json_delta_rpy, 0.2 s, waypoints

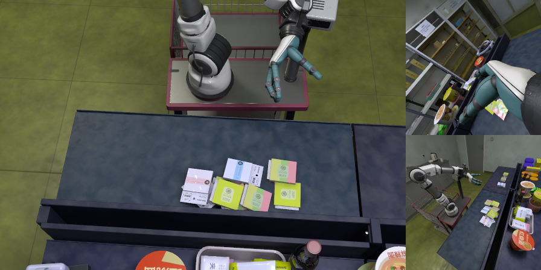R 575 129 304, 87 46 -19, 44 -89 -13, 96, tips 15 -12 123, 21 106 124, 4 106 125, -13 107 122. Camera 1246 -87 1306, -46 -2 -89, -2 100 -2

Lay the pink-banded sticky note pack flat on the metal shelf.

{"arm": {"position": {"x": 25.0, "y": -74.6, "z": -63.0}, "rotation": {"roll": -3.5, "pitch": 15.8, "yaw": -8.7}}}
